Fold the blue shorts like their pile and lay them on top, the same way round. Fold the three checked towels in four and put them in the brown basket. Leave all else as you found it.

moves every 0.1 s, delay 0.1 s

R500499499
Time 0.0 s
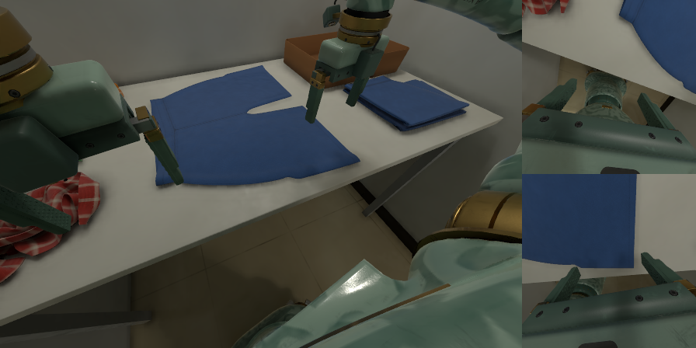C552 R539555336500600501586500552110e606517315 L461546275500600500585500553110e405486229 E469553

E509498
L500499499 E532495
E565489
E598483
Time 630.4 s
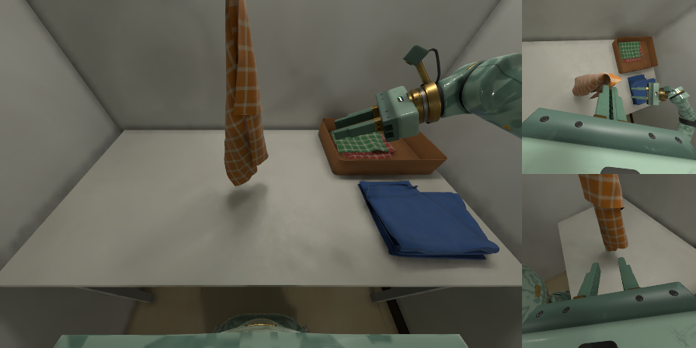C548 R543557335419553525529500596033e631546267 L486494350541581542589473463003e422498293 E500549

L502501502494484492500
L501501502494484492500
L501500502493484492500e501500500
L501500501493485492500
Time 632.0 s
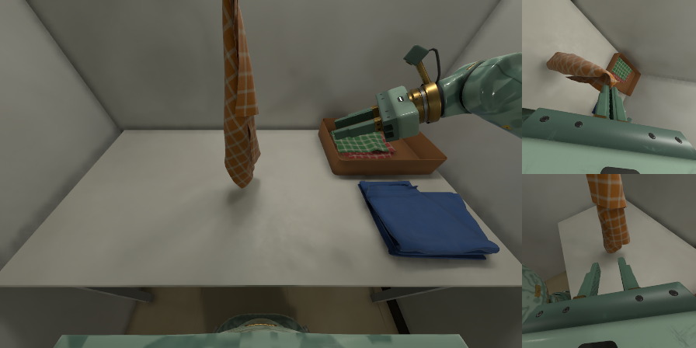C548 R543557335419553525529500596033e631546267 L488496353539579546576444532003e421496291 E500549

L501500502493485492500
L502500501493485492500
L501501501493486492500
L501500502493486492500
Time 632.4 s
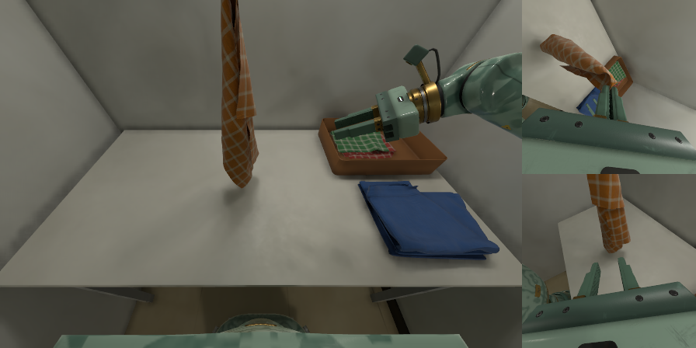C548 R543557335419553525529500596033e631546267 L489496354539580546559440554003e422494290 E500549

L501500502494486492500
L502500501494486493500
L501501501494487493500
L501501501494487493500
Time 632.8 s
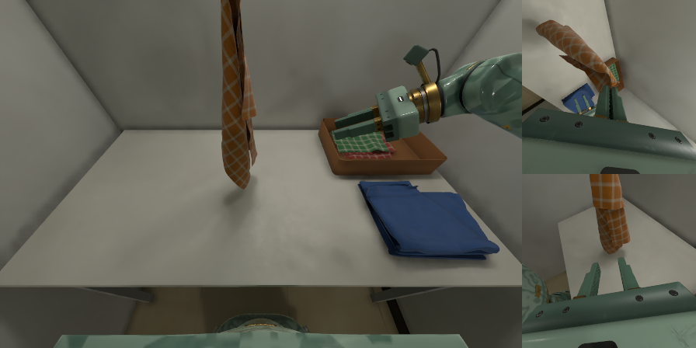C548 R543557335419553525529500596033e631546267 L489496355538580547540440570003e423493289 E500549

L501501502494487493500
L501500501494488493500
L501500501494489493500
L501500501495489494500
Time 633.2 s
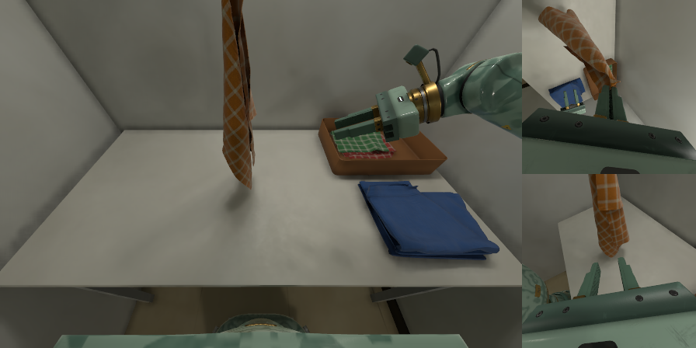C548 R543557335419553525529500596033e631546267 L490497356538580547519444580003e423492289 E500549

L501500501495489494500
L501500501495489494500
L501501501495489495500
L501500501495490495500
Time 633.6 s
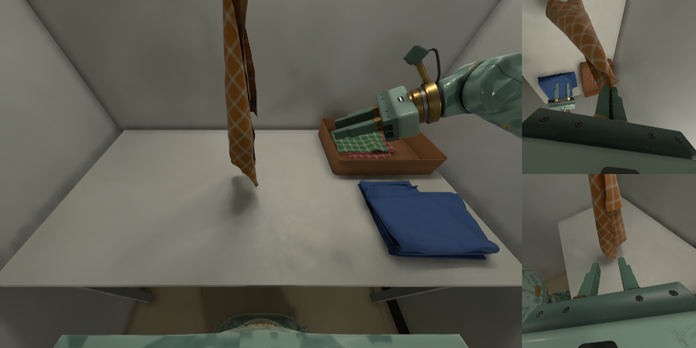C548 R543557335419553525529500596033e631546267 L490497356538580547501449586003e424491288 E500549

L501500501495490494500
L501500500496490494500e500492494
L501500500496491495500e502485488
L500500500496491495500e503482485
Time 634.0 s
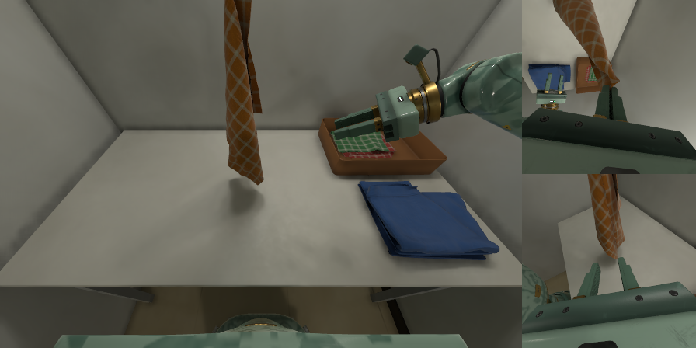C548 R543557335419553525529500596033e631546266 L491498357537580547484456588003e425489287 E500549

L500500501496491495500e506482485
L501500501496491495500e507485487
L501500501496492496500e509486487
L501501500496492496500
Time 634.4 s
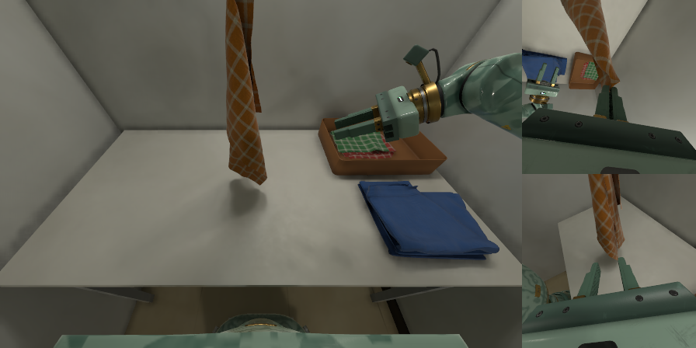C548 R543557335419553525529500596033e631546267 L491498358537580547469463588003e427482281 E500549

L500500501497492495500
L499500501498495497500
hold
hold
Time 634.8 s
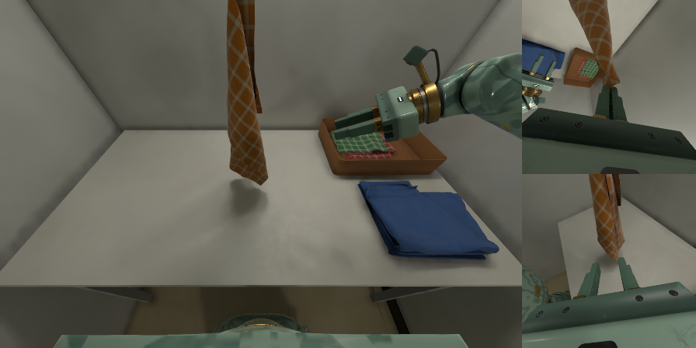C548 R543557335419553525529500596033e631546267 L491499358537580547460468586003e430479278 E500549

hold
hold
L500499499
hold
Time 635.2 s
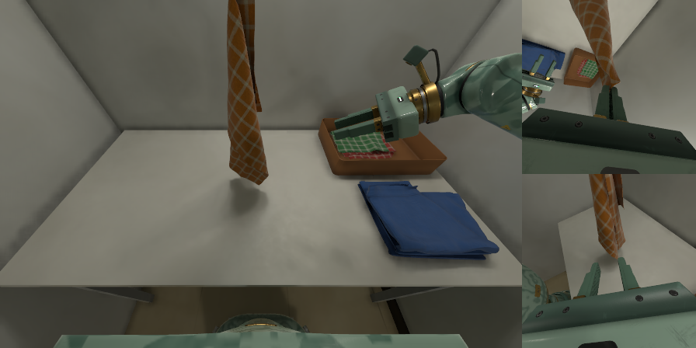C548 R543557335419553525529500596033e631546267 L491499358537580547460468586003e430478278 E500549

L500499499
hold
hold
L499499499
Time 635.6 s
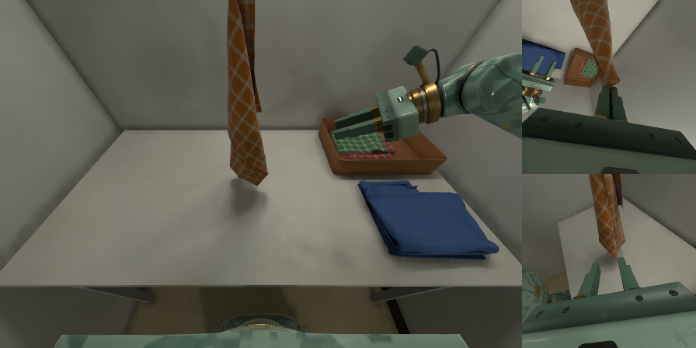C548 R543557335419553525529500596033e631546267 L491498358537580547460468586003e430478278 E500549

hold
L500499499
hold
hold
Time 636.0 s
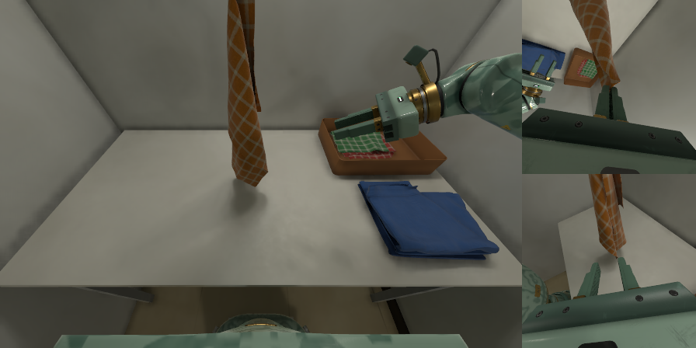C548 R543557335419553525529500596033e631546267 L491498358537580547460468586003e430478277 E500549

hold
hold
hold
hold
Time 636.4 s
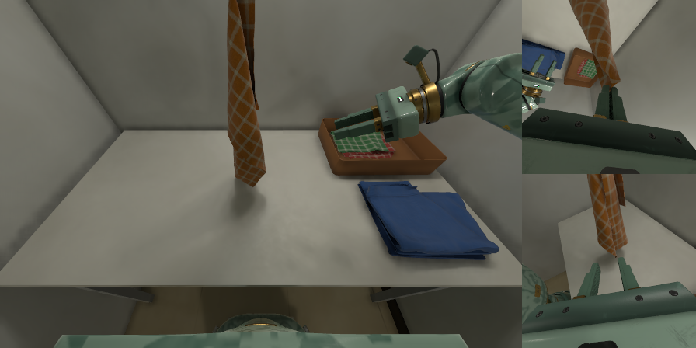C548 R543557335419553525529500596033e631546267 L491498358537580547460468586003e430478277 E500549

hold
hold
hold
hold
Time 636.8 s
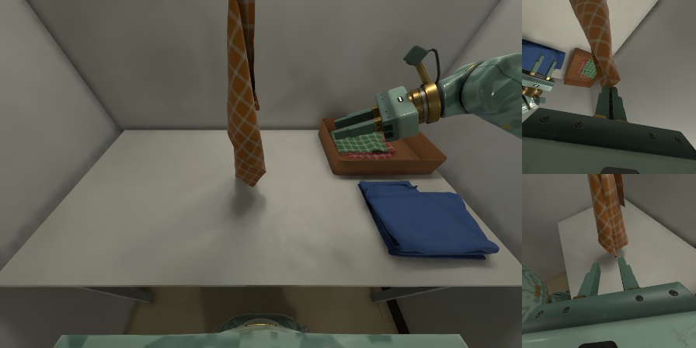C548 R543557335419553525529500596033e631546267 L491498358537580547460468586003e430478277 E500549

hold
hold
R496500509500498501500
R491500518501496502500
R487501524501495503500
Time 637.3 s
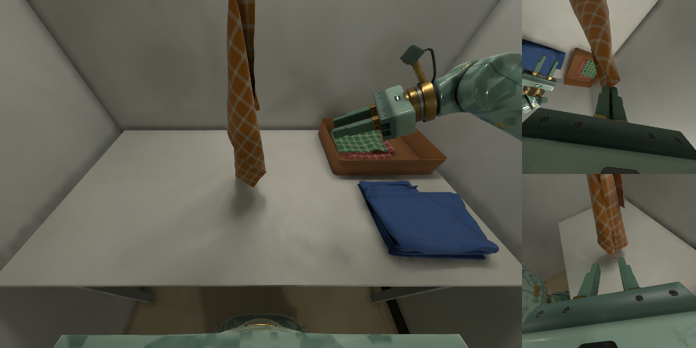C548 R541557338418552523527500596033e630547268 L491498358537580547460468586003e430478278 E500549

R485502526501495504500
R483502528501495504500
R480502529501494504500
R476501530501494505500
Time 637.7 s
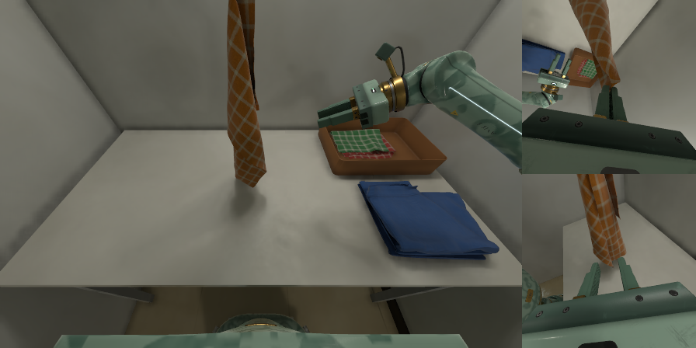C548 R535558349414547517519500598033e622551280 L491498358537580547460468586003e430478277 E500549

R474502530501494505500
R473502528501495505500
R472502525501495505500
R473502522501495504500
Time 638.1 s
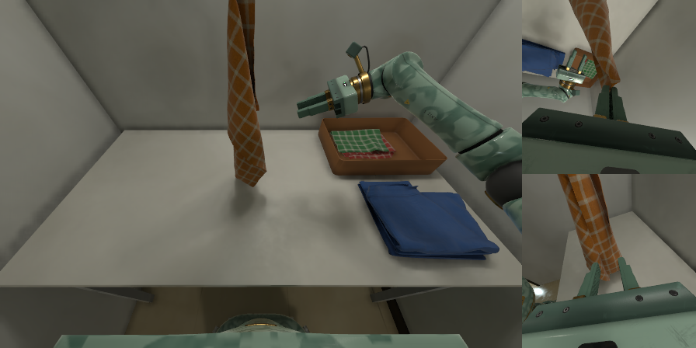C548 R524559361409540509510501600033e607554292 L491498358537580547460468586003e430478277 E500549

R474501519501496504500
R476501516501497504500e467505515
R479501513501497503500e469505512
R488501507e481503507
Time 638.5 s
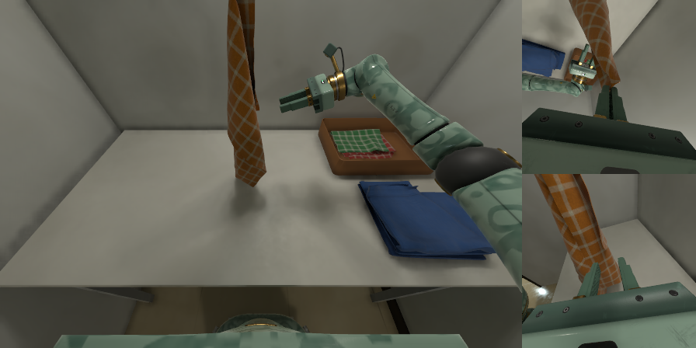C548 R513560369406535502503500600033e592556301 L491498358537580547460468586003e430478277 E500549

R496499502
hold
hold
hold
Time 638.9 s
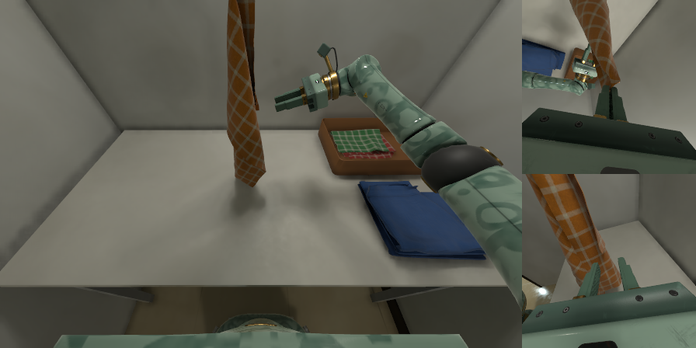C548 R511560370406534502502500600033e586557303 L491498358537580547460468586003e430478277 E500549

hold
hold
hold
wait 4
R494499499500501501500
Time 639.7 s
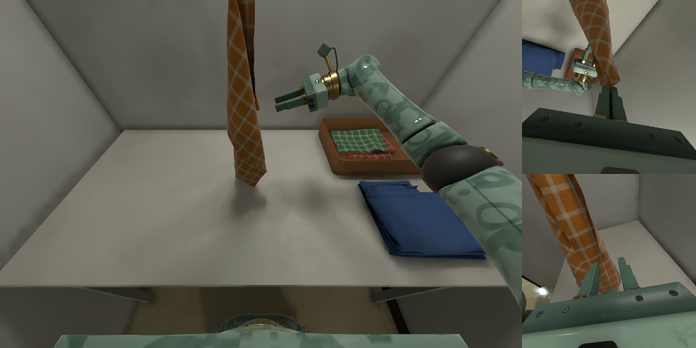C548 R511560370406534502502500600033e587557302 L491498358537580547460468586003e430478277 E500549

R487498500500502502500
R484498500500502503500
R485498500
R485499500500502502500
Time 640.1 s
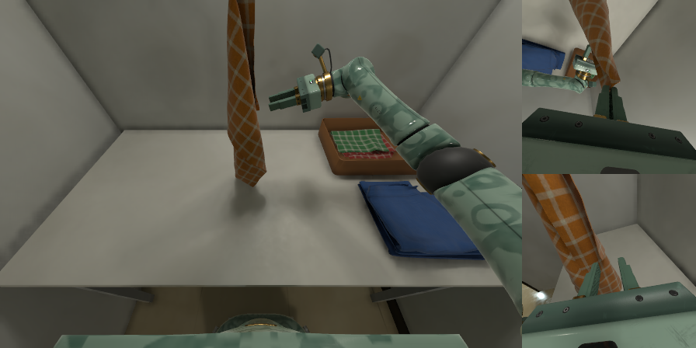C548 R506560370405532504504500600033e585558303 L491498358537580547460468586003e430478277 E500549

R485498500500502503500
R488499499
R492499499
R494500499
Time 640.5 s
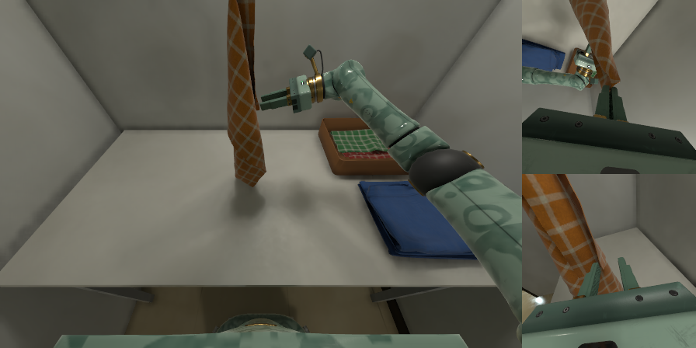C548 R500559370404529506506500600033e583559303 L491498358537580547460468586003e430478277 E500549

R495500500
R495500500
R495500500
R496500501
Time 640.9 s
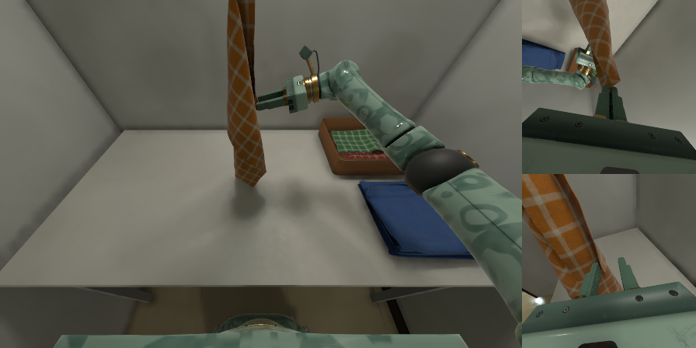C548 R498560370404529506506500600033e581559303 L491498358537580547460468586003e430478277 E500549

R497499502
R497499503
R497500504
R497500504
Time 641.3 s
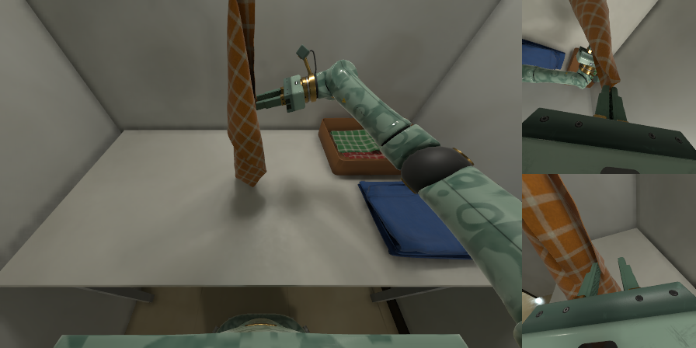C548 R496560372404529506506500600033e579559304 L491498358537580547460468586003e430478277 E500549

R498499504
R497499503
R496500503
R495500502
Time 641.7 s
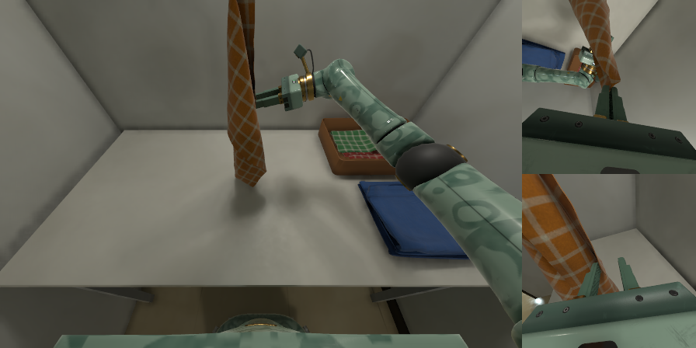C548 R495560373404529505506500600033e576558305 L491498358537580547460468586003e430478277 E500549

R495500502
R494500501
R494500501
hold
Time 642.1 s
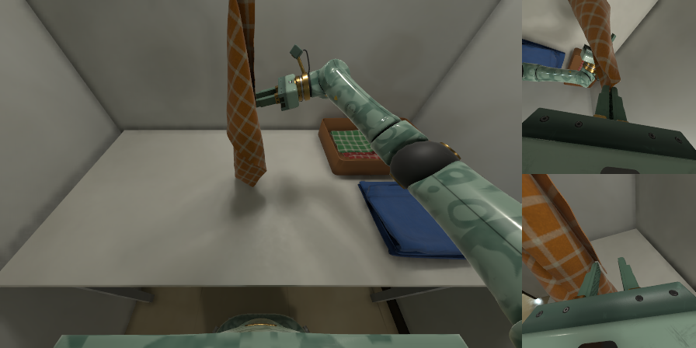C548 R493560374404529505506500600033e573557306 L491498358537580547460468586003e430478277 E500549

hold
hold
R500499499
hold
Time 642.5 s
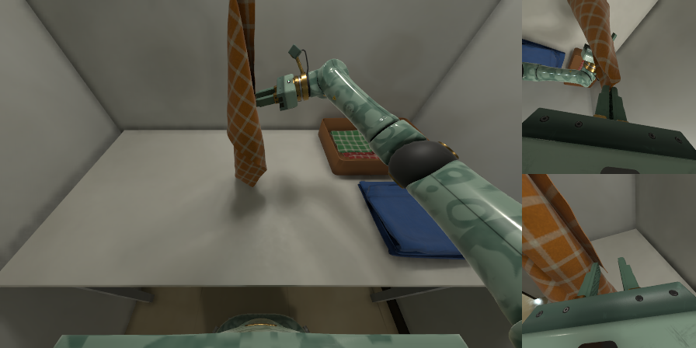C548 R492560375404529506506500600033e572557306 L491498358537580547460468586003e430478277 E500549

hold
hold
R499500497500500500491
R497500495500500500482
R497500494
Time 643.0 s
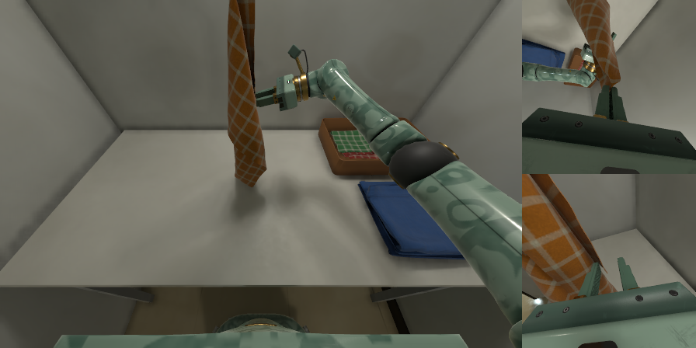C548 R492560374404529506506500600017e573557306 L491498358537580547460468586003e430478277 E500549

R498500495500500500493
R499500494
R500500494500500500495
R500499495
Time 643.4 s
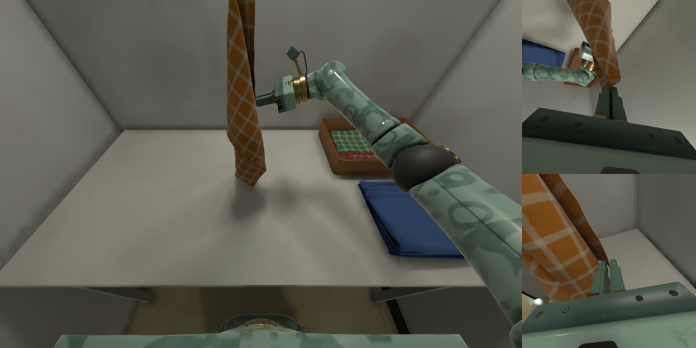C548 R491560372405529506506500600002e575559305 L491498358537580547460468586003e430478277 E500549

R500499496
hold
hold
hold
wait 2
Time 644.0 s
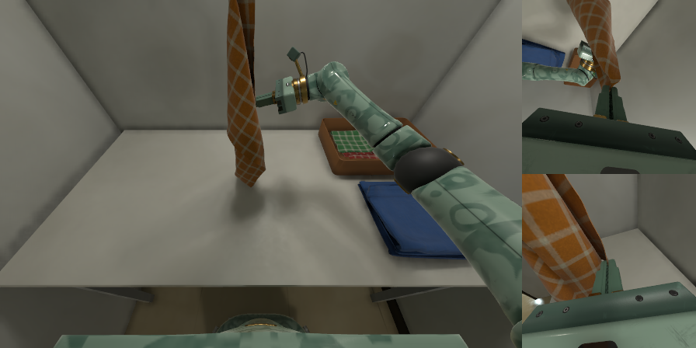C548 R491560371404529506506500600002e576560305 L491498358537580547460468586003e430478277 E500549

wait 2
R503498498500501499500 L499499498501503502500
R505498497500502497500 L499499498503507504500
R507498496500502497500 L499499498504509505500e495506507
R507497496500502497500 L498499498503509505500
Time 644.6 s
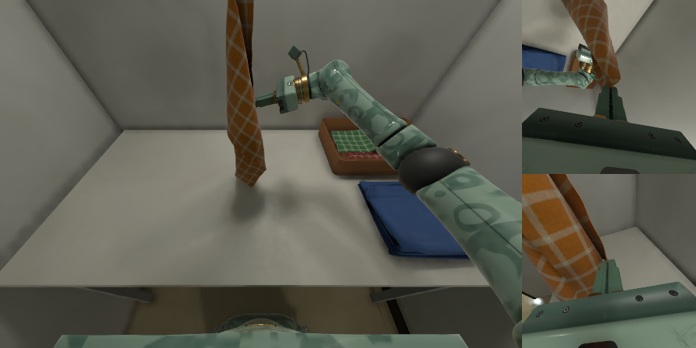C548 R492560370405531508508500600002e578559304 L491498358537580547467464587003e430479278 E500549

R507498496500502497500e513494498 L497500499503509505500
R507497496500502497500 L497500499504509505500e496505504
R508497496499502497500 L498500498504509505500
R508498496499502497500 L498500499504509505500
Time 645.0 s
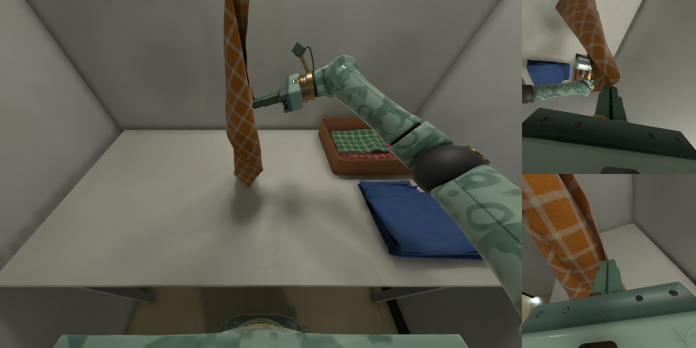C548 R496559369407536511511500599002e583557303 L490498357537581546482458589003e428481280 E500549

R507497496500502497500 L498499499504509506500
R508498495500502497500 L498500498504509506500
R508498494500502497500 L498500498504510506500
R508498495499503496500 L497500499504510506500
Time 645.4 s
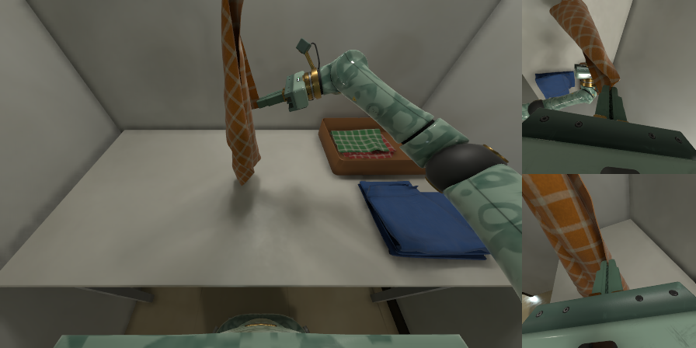C548 R499558367409540513515500599002e588556302 L489498357536581546498452588003e427482281 E500549

R508497495499503496500 L497500499504510506500
R508497495500502496500 L498500498505511505500
R509497494500502496500 L498500498505511506500e494508507
R509498494500503496500 L497500499505512506500
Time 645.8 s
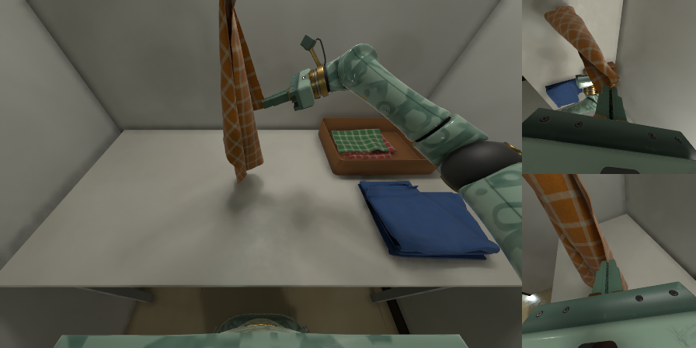C548 R502557365412545517518500598002e592553301 L488499357536582545516447583003e425483282 E500549

R509498494499503496500 L497501499504512506500
R509498493499503496500 L497502499505512507500
R509497492500503496500 L497501498505512507500
R509498492500503496500 L497501498505512507500
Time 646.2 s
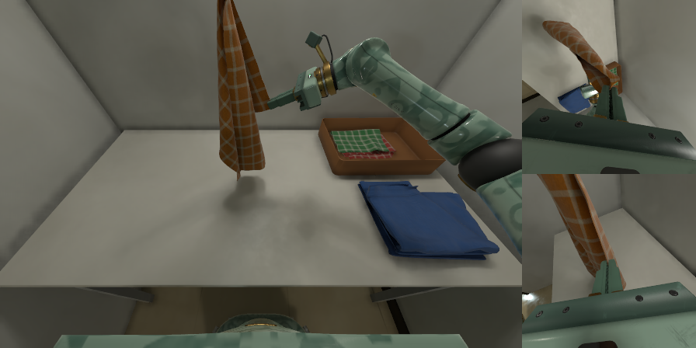C548 R506557363416550520523499597002e597551299 L487500357536582544536444575003e424486284 E500549

R510497492499503496500 L497500499505513507500
R509496492499503496500 L497501499506513507500
R509496492499503495500 L497501499506514507500
R509497491499503495500 L496501498506514508500
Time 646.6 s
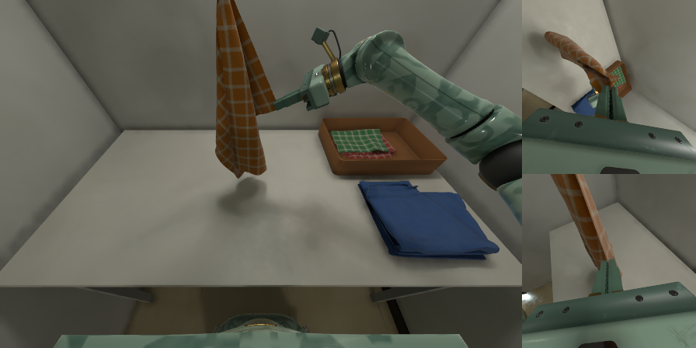C548 R510556360420555524527499596002e602548297 L485500356536582544555443562003e422488285 E500549

R509496490499503495500 L496501498506514508500
R509495489500503495500 L497502498506514508500
R509494489500504495500 L496502499505515508500
R508494489499504495500 L496501499506515508500
